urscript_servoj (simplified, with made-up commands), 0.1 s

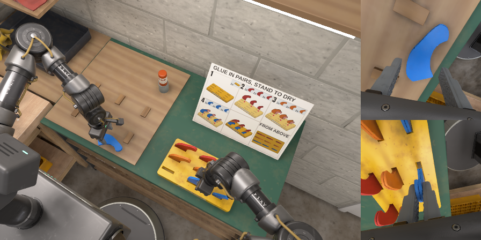R joints 101 56 -107 130 -67 5 71, 401 -283 129, -2 24 -97, -100 -5 1, 9. L joints 103 20 -121 130 -62 -7 -59, 382 162 77, 0 0 -100, -96 -27 0, 59. Torso joints 774. Base. Camera 160 -327 1116, 38 22 -90, 51 -86 1
right: servoj([1.7711, 0.9819, -1.8728, 2.2680, -1.1696, 0.0862, 1.2338])
right: rq_move(235)
left: servoj([1.7904, 0.3447, -2.1058, 2.2747, -1.0793, -0.1239, -1.0247])
left: rq_move(118)
set_torso([0.774])
set_base([0.000, 0.000, 0.0000])

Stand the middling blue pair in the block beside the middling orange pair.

right: servoj([1.7621, 0.9803, -1.8744, 2.2676, -1.1658, 0.0745, 1.2337])
right: rq_move(237)
left: servoj([1.7903, 0.3453, -2.1063, 2.2773, -1.0797, -0.1257, -1.0230])
set_base([0.000, 0.000, -0.0002])
